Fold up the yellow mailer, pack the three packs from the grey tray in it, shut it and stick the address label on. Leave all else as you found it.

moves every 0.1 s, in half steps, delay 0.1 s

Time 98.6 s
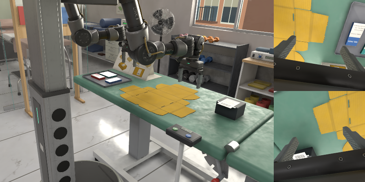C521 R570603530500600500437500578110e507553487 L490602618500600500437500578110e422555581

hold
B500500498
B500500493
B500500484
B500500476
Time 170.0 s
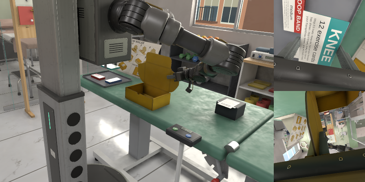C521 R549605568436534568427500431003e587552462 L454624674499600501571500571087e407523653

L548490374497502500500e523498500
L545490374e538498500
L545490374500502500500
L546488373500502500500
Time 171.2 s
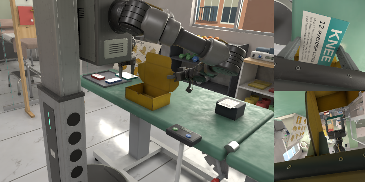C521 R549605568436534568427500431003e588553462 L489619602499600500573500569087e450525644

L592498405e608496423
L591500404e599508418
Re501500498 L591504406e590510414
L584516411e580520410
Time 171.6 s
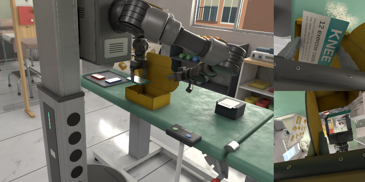C521 R549605568436534568427500431003e587552462 L508620583499600501573501568087e473523628

L567550433e555542426
L538592459
L514606486
L501598498
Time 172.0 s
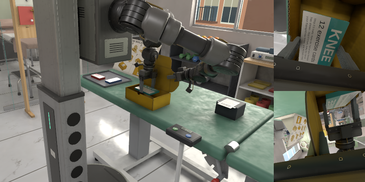C521 R549605568436534568427500431003e587552462 L520632570498600500573501568087e486532612

R500500500 L497570503
L497542503
L499522502
L499514502500500500512
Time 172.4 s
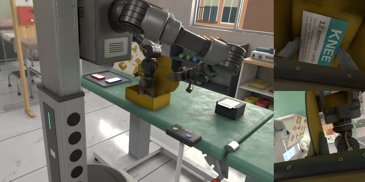C521 R549605568436534568427500431003e587552462 L520645570499600500573500568087e486543608

hold
hold
hold
hold
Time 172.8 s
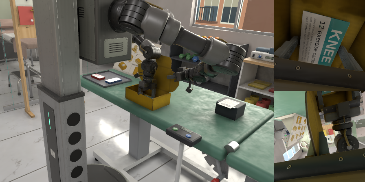C521 R549605568436534568427500431003e587552462 L520646570499600500573500568099e485544608

hold
L497472500
L496440502500502500500
L488406511
L476392524500508500500
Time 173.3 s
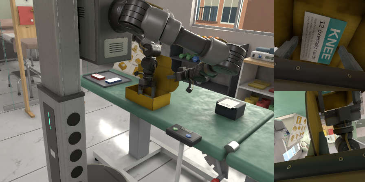C521 R549605568436534568427500431003e587552462 L519640570499600500573500568099e485541610

L455402546500526500500
L437428565499544502500
L422458581499554502500
L414482590499558502494e416466582
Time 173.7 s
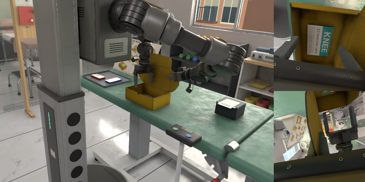C521 R549605568436534568427500431003e588552462 L511621578500600501583500555099e479527622

L410496592499558502500e410474576
L412498593499556502490e405476570
L412500591500556500500
L413498595500556500496
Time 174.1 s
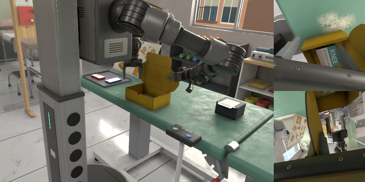C521 R549605568436534568427500431003e588552462 L494619597499600500598501518089e461521638

L422500599500556500500
L435500607499556502496
L453500616502556501500
L466504619502556501500e421482521
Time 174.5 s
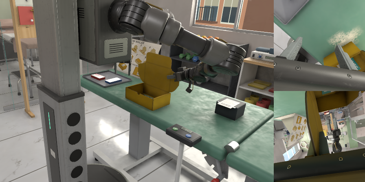C521 R549605568436534568427500431003e588552461 L478619617500600500598500479081e437518649

L466514619500558500500e436490513
L459528611500556500500e433512513
Re500502500 L444542601500548500500e428532509
L437550585500536500500
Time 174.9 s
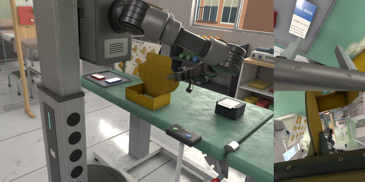C521 R549605568436534568427500431003e588552462 L470622641499600500582500443081e422517652

L456536552501520498500
L481514518
hold
L501498498502500501500
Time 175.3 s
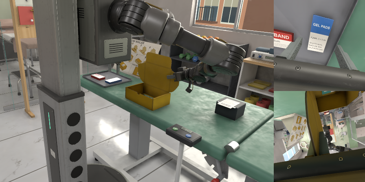C521 R549605568436534568427500431003e588552461 L461629652500600500571500430081e413522653

hold
hold
L497536500
L494568501500502500500e501556496
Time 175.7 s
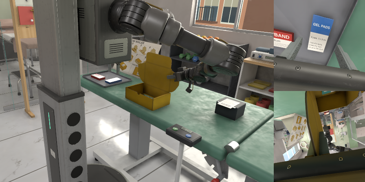C521 R549605568436534568427500431003e588552461 L461629652499600500571501430081e413522653

L493576499
L497558500
L500538500
L500524500
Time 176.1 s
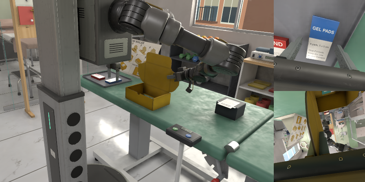C521 R549605568436534568427500431003e587552461 L460642653499600500570501429081e415532652

L500512500
hold
hold
L501500498500500500469
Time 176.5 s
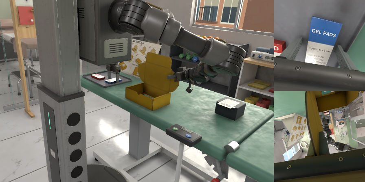C521 R549605568436534568427500431003e587552461 L460645653499600500570501429081e416534652

hold
hold
hold
hold
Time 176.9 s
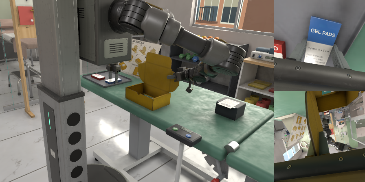C521 R549605568436534568427500431003e587552462 L461645652499600500570501429057e416534652

hold
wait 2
L500480500
L501456498
L508422491500496500500
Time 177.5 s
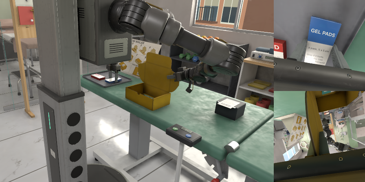C521 R549605568436534568427500431003e587552461 L461643652499600500570501429056e415533652

L513404474500486500500
L526412446500466500500
L534436417499448502500
L540460396499438502500e551488497
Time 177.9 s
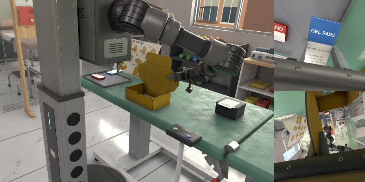C521 R549605568436534568427500431003e587552462 L464626645500600501581500441056e413524653

L544474389499434502500e570498492
L544482389500434500500e583502487
L551484389500434500500
L558490396500436500500
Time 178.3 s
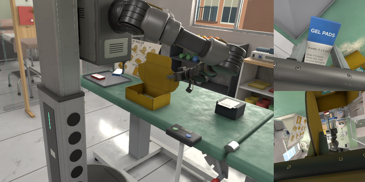C521 R549605568436534568427500431003e588552462 L473620623500600501598501483056e426523652

L569492402500436500500e614502464
L578496406500434500500e620492453
L583498410500434500500e616496445
L584500411500434500500e609504439
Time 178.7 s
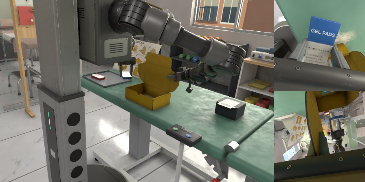C521 R549605568436534568427500431003e587552462 L488619603499600501596501528056e449524644

L584502411498436499500e605498430
L582500414500448500500e600488424
L585500414500462500500e590498421
L585506414501480498500e581510419
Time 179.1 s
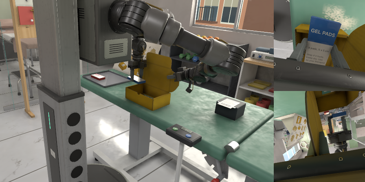C521 R549606568436534568427500431003e588553461 L505619585499600500577501563056e471523630

Re501500498 L579518418500492497500e571520416
L555554441e548544434
L531582468
L509596489
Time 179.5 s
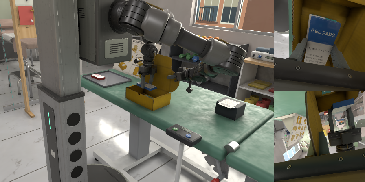C521 R549605568436534569427500432003e588552461 L519626571499600500573501568056e485527614

L501576498
L499552502
L497536500500500500500
L499520502
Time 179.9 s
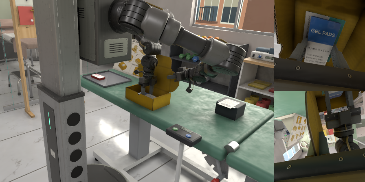C521 R549606568436534568427500431003e588552462 L520640570499600500573500568056e486539610

L499512502500500500513
hold
hold
hold
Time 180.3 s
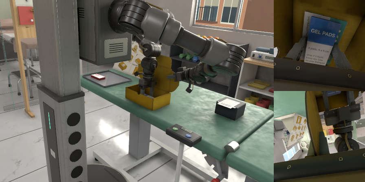C521 R549605568436534568427500431003e588552462 L520643570499600500573500568069e486542609

hold
hold
L498472499
L497440500
L487406513
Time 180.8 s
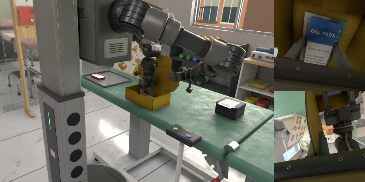C521 R549606568436534568427500431003e588552462 L519641570499600500573500568069e486541610

L471396530
L448410555
L430442574e440440578
L417472587e429446579
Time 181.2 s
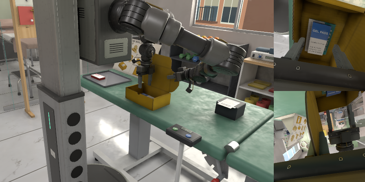C521 R549606568436534568427500431003e588552462 L514622576500600500573500568069e481528619

L410490592499498502500e416464579
L406498594
L409500594500498500503
L410500592
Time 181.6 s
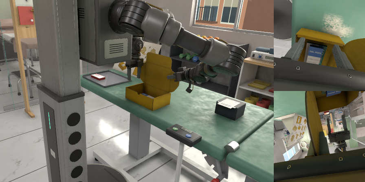C521 R549605568436534568427500432003e588552461 L497618594500600500573500568069e464520636

L412500593500498500504
L411500595e377486550
L412500596
L415498596
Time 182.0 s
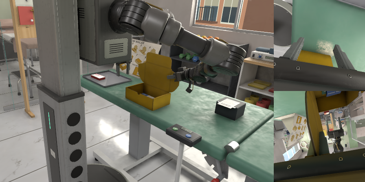C521 R549606568436534568427500431003e588552461 L478619613500600500572500569073e439519648

L418500598502498501504
L417500600
L418500598e391490505
L420500600e396492498
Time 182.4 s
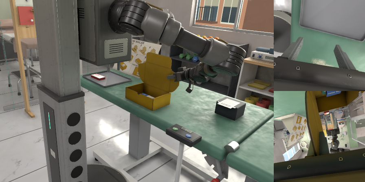C521 R549606568436534568427500431003e588552461 L461618633500600500572500570077e414517653

L420504600e400506494
Re500498500 L418516598500498500500e406520489
L418528596e426520487
Re500500500 L420544590e445522489
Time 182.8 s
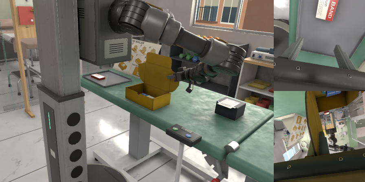C521 R549605568436534568427500432003e588552461 L445620653500600500571500570077e393518652

L429550579e466522491
L453536549
hold
hold
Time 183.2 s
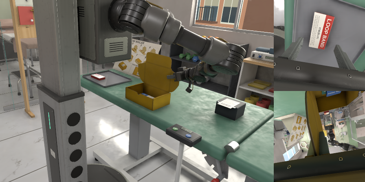C521 R549605568436534568427500431003e587551462 L430628669500600499571501570077e385522650

hold
hold
hold
L499536502
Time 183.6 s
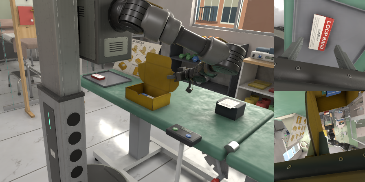C521 R549606568436534568427500431003e587552462 L430628669500600500571500570077e385522650

L497568503
L496574502500498500500
L500556503
L500538500
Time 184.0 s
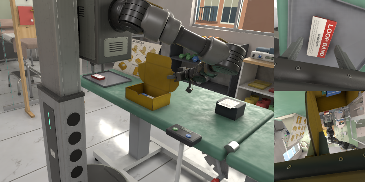C521 R549606568436534568427500431003e587552462 L430639669500600500571500571077e389528650

L500526497
hold
L500504500
hold
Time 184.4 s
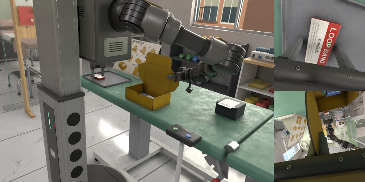C521 R549606568436534568427500431003e587552462 L430645669500600500570500571077e391531650

L500500500500500500471
hold
hold
hold
hold
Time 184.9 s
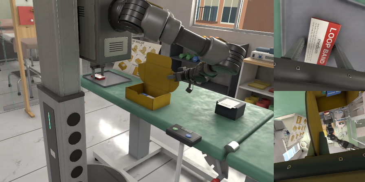C521 R549606568436534568427500431003e587552462 L430645669500600500570500571063e391531650

hold
hold
hold
L500480500
L501454498
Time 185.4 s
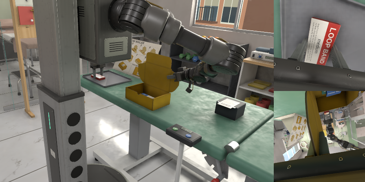C521 R549606568436534568427500431003e587552462 L430645669500600500570500571054e391531650

L512418489e479452501
L524396470
L549412442
L572444414499502502500
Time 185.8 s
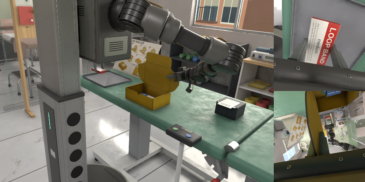C521 R549605568436534568427500431003e587551462 L433628666500600501570499571054e386523650

L584472399e564494513
L590484395e584496514
L591488394498502499500e594498511
L588488394e603502506
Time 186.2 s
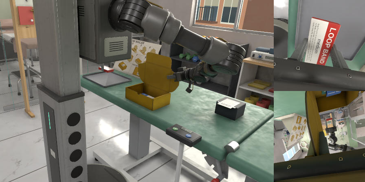C521 R549606568435534568427500431003e587552462 L450622646500600501571500570054e397521652

L588486394e614504499
L587488395500502500500e622504493
L587490395e629504483
L588490397e633506471
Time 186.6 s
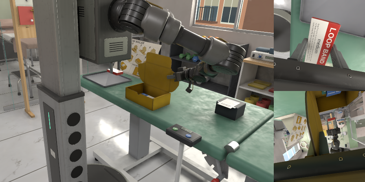C521 R549606568436534568427500431003e587552462 L468620624500600501572499570054e420521653

L592492399e635506460
L594498399497502500500e634508449
L595500402
L593500403500502500500
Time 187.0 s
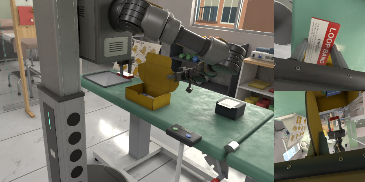C521 R549606568436534568427500431003e587552462 L487619604500600500572500569054e448522645

L595498402
L595500402
L596502400e604490406
L590512408e595486402
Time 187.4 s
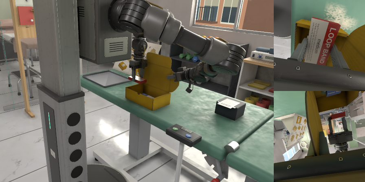C521 R549606568436534568427500431003e587552462 L507619584499600500573500569054e471525629

L572546430e568520416
L545580457e532570444
L519580479e511568470
L504560495e500550487
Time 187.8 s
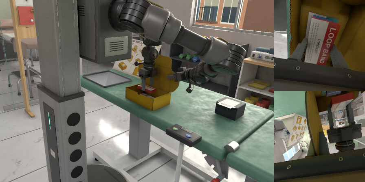C521 R549606568436534568427500432003e587551462 L520629570499600500573500569054e486529612

L500536503e495530496
L499528502e495524496
L499520502e497514497
L497512500500500500513e497508500
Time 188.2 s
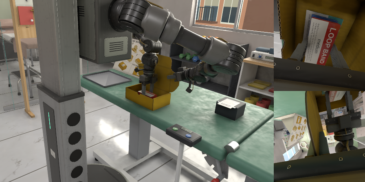C521 R549605568436534568427500431003e587551462 L520637570500600500573500569054e486537610

L499504502e500502500
Le499500502
hold
hold
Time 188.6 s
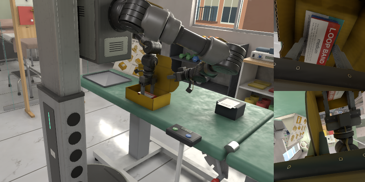C521 R549606568436534568427500431003e587552462 L520638570500600500573500569067e486538610

hold
L498472499
L497442500
L491416505
L479414514497500497500e484436539
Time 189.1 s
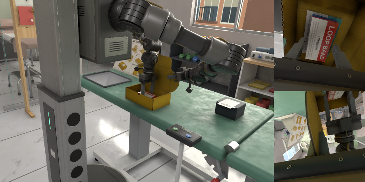C521 R549606568436534568427500431003e587552462 L520633570500600500573500569067e486535611

L465424531484500485500
L450442549469500472491
L439460563458500463500
L432472571456500459482
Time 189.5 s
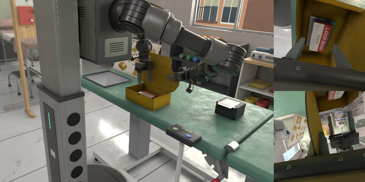C521 R549606568436534568427500432003e587552462 L514617575510599490573499568067e473526628

L432478571456500459500
L434478570455502461487
L437476572455502461500e275530537
L446476577456500459492
